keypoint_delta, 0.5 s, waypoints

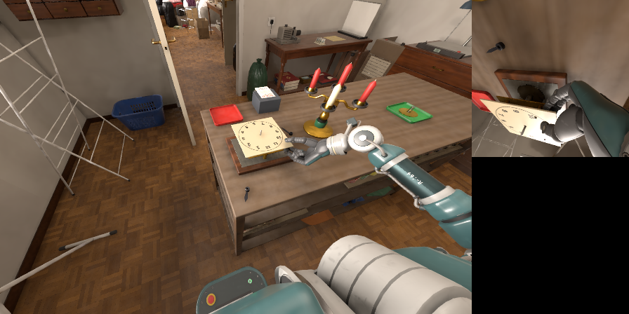R 189 414 407, -89 5 44, 4 100 -3, 17, tips 15 30 124, 24 63 125, 6 60 123, -10 40 66, -21 39 60. Base. Head -20 50. Camera 1353, 0 77 64, 100 0 0

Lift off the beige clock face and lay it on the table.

R498500502502515499500484500t500509500i500490500m500495502r499500500l500500501 B500500500
